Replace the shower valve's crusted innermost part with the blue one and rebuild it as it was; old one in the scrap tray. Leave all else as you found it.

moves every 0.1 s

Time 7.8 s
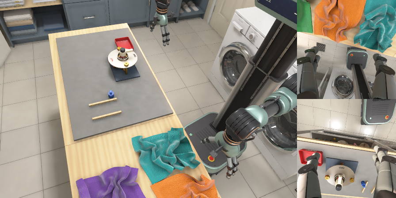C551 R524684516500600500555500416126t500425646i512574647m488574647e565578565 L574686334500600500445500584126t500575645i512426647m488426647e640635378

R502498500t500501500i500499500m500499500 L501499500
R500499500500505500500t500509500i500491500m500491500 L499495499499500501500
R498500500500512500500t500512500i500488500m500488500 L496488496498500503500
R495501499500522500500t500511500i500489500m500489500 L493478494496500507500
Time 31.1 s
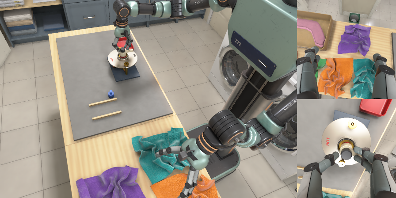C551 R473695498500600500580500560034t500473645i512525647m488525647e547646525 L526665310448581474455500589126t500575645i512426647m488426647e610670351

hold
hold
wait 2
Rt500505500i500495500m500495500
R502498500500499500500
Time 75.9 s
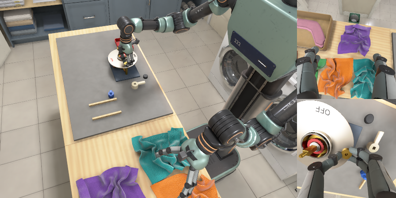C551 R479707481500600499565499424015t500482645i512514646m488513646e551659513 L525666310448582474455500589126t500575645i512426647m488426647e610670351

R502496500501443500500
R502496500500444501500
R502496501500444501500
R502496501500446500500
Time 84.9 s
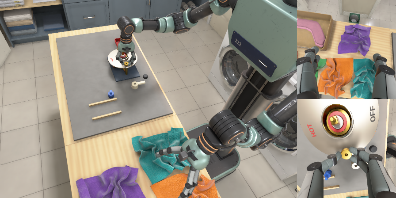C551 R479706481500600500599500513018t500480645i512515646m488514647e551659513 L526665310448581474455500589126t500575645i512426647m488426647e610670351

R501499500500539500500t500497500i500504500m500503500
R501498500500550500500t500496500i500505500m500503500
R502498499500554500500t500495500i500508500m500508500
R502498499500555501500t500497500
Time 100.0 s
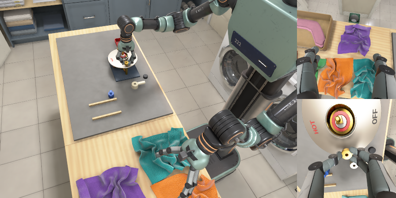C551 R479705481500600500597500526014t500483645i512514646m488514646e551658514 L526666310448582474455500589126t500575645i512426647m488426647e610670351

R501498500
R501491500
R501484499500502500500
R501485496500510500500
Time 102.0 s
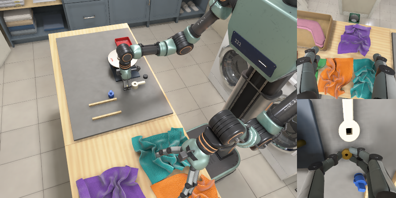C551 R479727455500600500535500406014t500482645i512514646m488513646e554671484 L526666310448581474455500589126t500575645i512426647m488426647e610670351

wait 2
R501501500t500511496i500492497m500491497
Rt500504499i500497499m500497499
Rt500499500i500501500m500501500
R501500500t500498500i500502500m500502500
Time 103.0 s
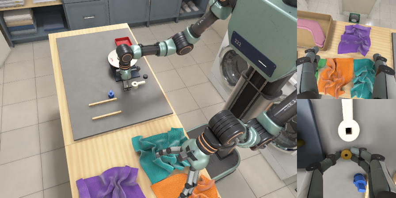C551 R479728455500600500535500406023t500477646i512518646m488517646e554671484 L526666309448582474455500589126t500575645i512426647m488426647e610670351

R501490501
R501485500
R500479500i500502500m500502500
R501474501500501500500
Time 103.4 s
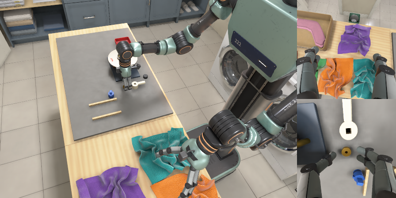C551 R479722455500600500535500406049t500466646i512533646m488533647e553670485 L526665309448581474455500589126t500575645i512426647m488426647e610670351

R500471504500508500500
R499469508500517500500
R498470514500528500500
R497471520500538500500
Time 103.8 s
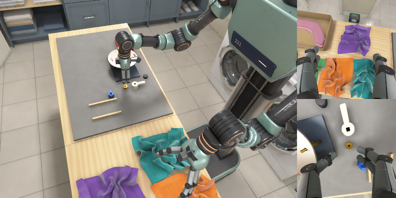C551 R479710458500600500514500401049t500466646i512533646m488533647e550668490 L526666309448581474455500589126t500575645i512426647m488426647e610670351

R495473526500546500500
R494475530500551500500
R493478534500552500500
R493480536500552500500
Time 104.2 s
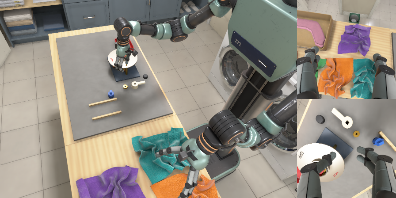C551 R476700470500600500447500415049t500466646i512533646m488533647e547662502 L526665310448581474455500589126t500575645i512426647m488426647e610670351

R492482540500553500500
R491485541500553500500
R491487543500553500500
R492488541499552500500
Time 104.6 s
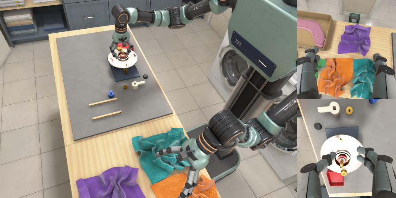C551 R472694487500600500404500474049t500466646i512533646m488533647e545652516 L526665310448581474455500589126t500575645i512426647m488426647e610670351

R492490541500553500500
R492493539500553500500
R493496535501553501500
R494498532501553501500
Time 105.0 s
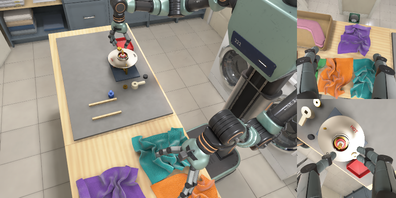C551 R469691503500600500412500547049t500466646i512533646m488533647e545643525 L526665310448581474455500589126t500575645i512426647m488426647e610670351

R495502527500550500500
R496506522500544500500
R498511515500534501500
R499514511501524501500
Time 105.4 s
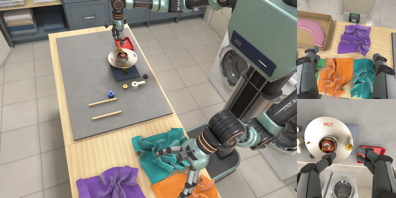C551 R467694513500600500456500590049t500466646i512533646m488533647e545640528 L526665310448581474455500589126t500575645i512426647m488426647e610670351

R501515506501512500500
R501513501500504500500
R501508499
hold
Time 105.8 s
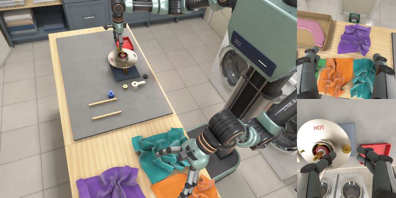C551 R466700514500600500466500594049t500466646i512533646m488533647e545643526 L526665310448582474455500589126t500575645i512426647m488426647e610670351

R502499500
hold
Rt500504500i500496500m500496500
R502501500t500505500m500495500
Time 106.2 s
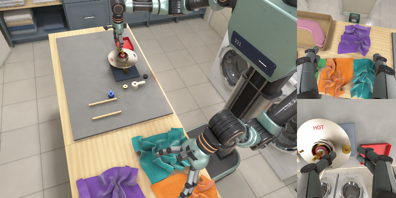C551 R466700514500600500466500594048t500467646i512532646m488532647e545643526 L526665310448581474455500589126t500575645i512426647m488426647e610670351

R502503500t500505500i500496500m500495500
R502507499t500505500i500496500m500495500
R501508499t500505500i500496500m500495500
R502510499t500505500i500496500m500495500
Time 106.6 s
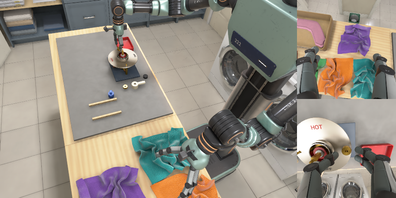C551 R467703514500600500466500594038t500472646i512528646m488527647e546644525 L526665310448581474455500589126t500575645i512426647m488426647e610670351

R502509499t500505500i500496500m500495500
R502508500t500505500i500496500m500495500
R501505500t500505500i500496500m500495500
R501502500t500505500i500496500m500495500
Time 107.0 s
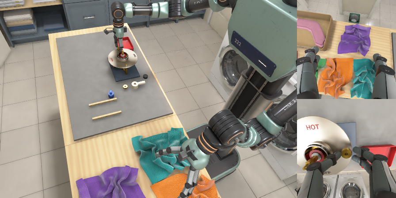C551 R467707515500600500466500594026t500479646i512523646m488521647e546646524 L526665310448581474455500589126t500575645i512426647m488426647e610670351

Rt500505500i500496500m500495500
Rt500500499i500496501m500495500
Rt500500499i500496500m500495500
Ri500496500m500495500
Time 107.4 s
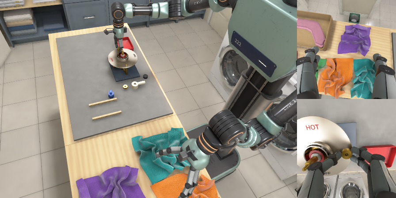C551 R467707514500600500466500594020t500480646i512519647m488516647e546646524 L526665309448581474455500589126t500575645i512426647m488426647e610670351

Ri500495500m500499500
Rt500500501i500495500m500501500
Ri500495500
R502498499t500504499i500498499m500495499
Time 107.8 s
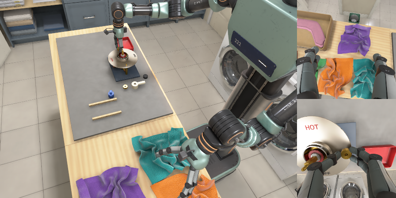C551 R466707515500600500466500594019t500479646i512515647m488515647e546646524 L526665310448581474455500589126t500575645i512426647m488426647e610670351

R502498498t500511496i500493497m500490497
Rm500491497
Rt500511495i500491496m500491496
Rt500513495i500490496m500489496
Rt500514494i500489495
Rt500516493i500487494m500486494
R502497499500498501500t500517492i500486494
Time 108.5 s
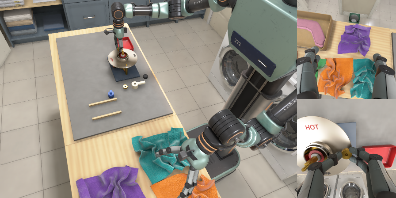C551 R467707514500600500466500594015t500482645i512514646m488513646e546646524 L526665310448581474455500589126t500575645i512426647m488426647e610670351

R502497499500493501500t500518492i500485494m500484494
R502497499500485500500t500521491i500483493m500483493
R501497499500473500500t500522490i500482492m500481492
R501497499500457500500t500522489
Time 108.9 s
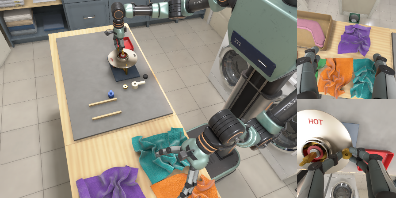C551 R467707514500600500446500584014t500482645i512514646m488513646e546646524 L526665310448581474455500589126t500575645i512426647m488426647e610670351

R502497499500447500500
R502496499500442500500
R502496499500441500500
R502496499500441500500
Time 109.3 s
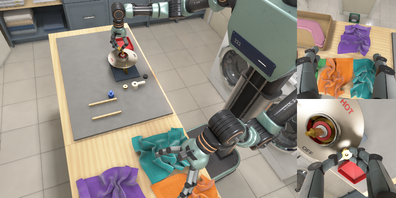C551 R467707514500600500402500521014t500483644i512514646m488513646e546646524 L525665310448582474455500589126t500575645i512426647m488426647e610670351

R502496499500443500500
R502496499500442500500
R502496499500441500500
R502495499500441500500
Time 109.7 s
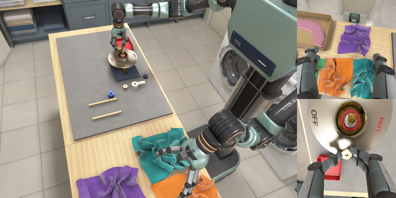C551 R466707515500600500413500451014t500482644i512514646m488513646e546645524 L525665310448582474455500589126t500575645i512426647m488426647e610670351

R502495499500442500500
R502495499501441500500
R502495499501441500500
R502495499501442500500
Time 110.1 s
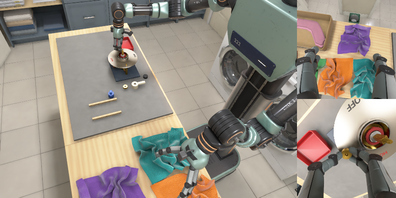C551 R466707514500600500487500401014t500482644i512514646m488512646e546645524 L525665310448582474455500589126t500575645i512426647m488426647e610670351

R502495499500442500500
R503495499500441500500
R503495499500442500500
R502494499501442500500
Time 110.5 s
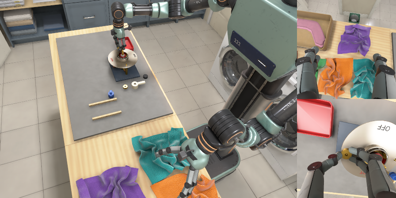C551 R466707514500600500556500417014t500482645i512513646m488512646e546645524 L525665310448582474455500589126t500575645i512426647m488426647e610670351

R502494499501442500500
R502494499500442500500
R502494500500454500500
R502494500500475501500
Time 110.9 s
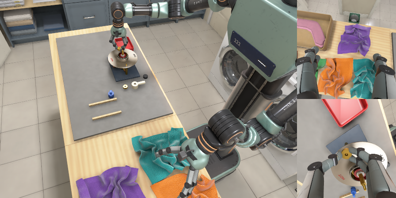C551 R466707514501600500599499484014t500482645i512513646m488512647e546646524 L525666310448582474455500589126t500575645i512426647m488426647e610670351

hold
hold
R502496499501501500500t500517493i500487495m500486494
R502498499501504500500t500506498i500495498m500495498
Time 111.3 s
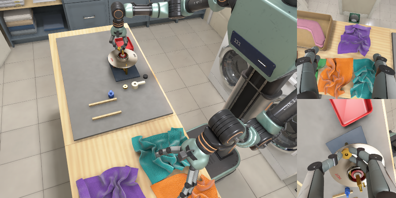C551 R466707514500600500600500496014t500482644i512513646m488512647e546646524 L525665310448582474455500589126t500575645i512426647m488426647e610670351

R502498500500513500500t500499500i500501500m500501500
R502497500500524501500t500498500i500502500m500502500
R502497500500538501500t500497500i500503500m500503500
R502498499500549500500t500496500i500504500m500503500
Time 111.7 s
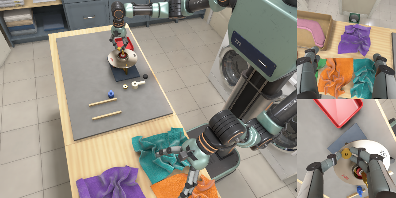C551 R466706514499600500593501464020t500479645i512516647m488515647e546645524 L526665310448581474455500589126t500575645i512426647m488426647e610670351

R502499499500554500500t500494500i500507500m500509499
R502499499500556500500t500495500
R502498500500557500500t500499500m500506500
R502498500500556500500m500502500
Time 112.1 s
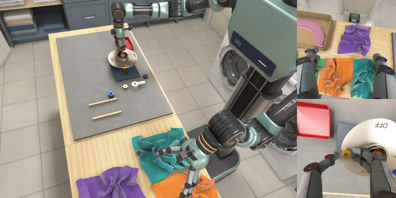C551 R467706514500600501541500409032t500474645i512522647m488523646e546645524 L526666310448582474455500589126t500575645i512426647m488426647e610670351

R502498500500557501500
R501499500500556501500
R501498500500556500500
R501498499499556500500
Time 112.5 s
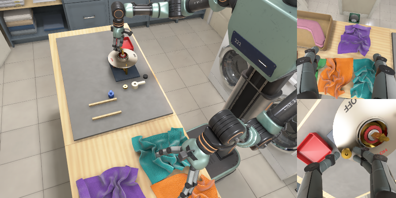C551 R466706514500600501462501408031t500475645i512523647m488523646e546645524 L526665310448581474455500589126t500575645i512426647m488426647e610670351

R502499499500556500500
R502499500500557500500
R502498500500556501500
R501498500500555501500
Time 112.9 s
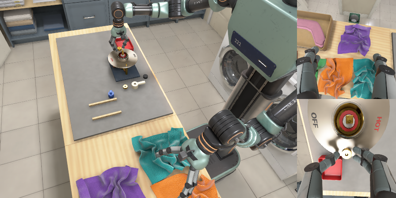C551 R466706514500600500411500455031t500475645i512523647m488523646e546645524 L526666310448582474455500589126t500575645i512426647m488426647e610670351

R502498500500555500500
R502498499500557500500
R501499499500556500500
R501499500500556501500
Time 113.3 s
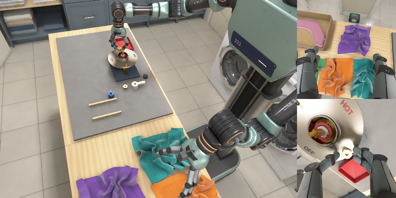C551 R467706514500600500409500542031t500475645i512523647m488523646e546645524 L526665310448581474455500589126t500575645i512426647m488426647e610670351

R502498500500556501500
R502498500500557500500
R501498500500557500500
R501499499500556500500
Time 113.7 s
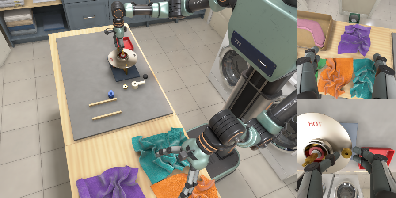C551 R467706514500600500467500594031t500475645i512523647m488523646e546645524 L526665310448581474455500589126t500575645i512426647m488426647e610670351

R502499499500556501500
R502499499500556501500
R502499500500556500500
R501499500500556500500
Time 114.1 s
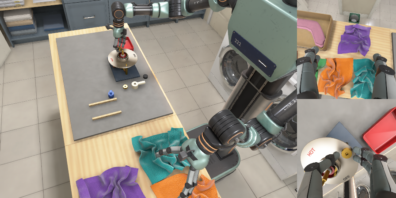C551 R467706514500600500544500590031t500475645i512523647m488523646e546645524 L526665310448581474455500589126t500575645i512426647m488426647e610670351

R501500500500557500500
R501500499500552500500
R502499499500533500500
R502498500500513500500
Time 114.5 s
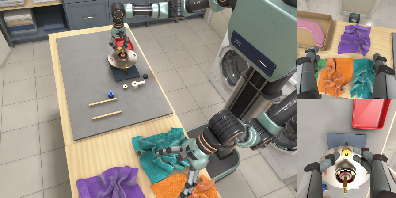C551 R466707514500600500590500544031t500475645i512523647m488523646e546646524 L526665310448582474455500589126t500575645i512426647m488426647e610670351

hold
hold
Rt500503500i500496500m500496500
R501499499500499501500t500504500i500495500m500495500
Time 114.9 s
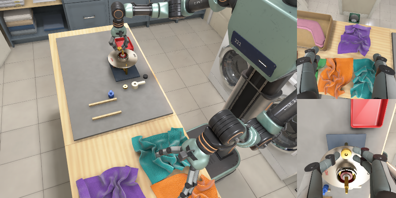C551 R467707514500600500592500539028t500476645i512522647m488522646e546646524 L526665310448581474455500589126t500575645i512426647m488426647e610670351

R501499499500498501500i500495500
Rt500504500i500495500m500495500
R501498500500497500500t500504500i500495500m500495500
R501498500500495500500t500504500i500495500m500495500
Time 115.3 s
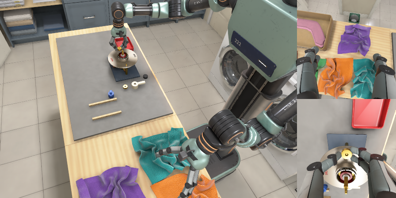C551 R466707514500600500590500543019t500480645i512517647m488516647e546646524 L526665310448581474455500589126t500575645i512426647m488426647e610670351

R502498500500489500500t500499500i500499500m500495500
R502498500500481500500t500502499i500497499m500498499
R501498500500466500500t500509497i500493497m500495498
R501498499500452500500t500515495i500489496m500492497
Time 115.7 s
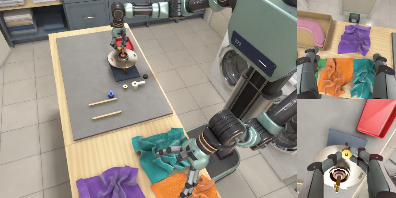C551 R466707514500600500569500572016t500481645i512515646m488514646e546645524 L526665310448581474455500589126t500575645i512426647m488426647e610670351

R501498499500445500500t500512496i500492497m500493497
R502498500500443500500i500492497m500492497
R502498500500444501500i500491497
R501498500500443501500
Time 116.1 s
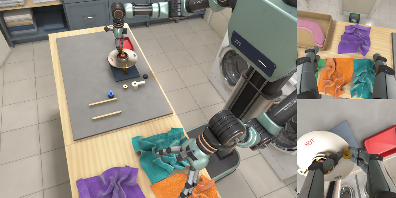C551 R466707514500600500496500600015t500482645i512515646m488514646e546646524 L526665310448582474455500589126t500575645i512426647m488426647e610670351

R501498500500443500500t500511496m500491497
R501498500501444500500
R501498500500444500500t500513495i500490497m500490497
R501498500500444500500t500514494i500490496m500490496
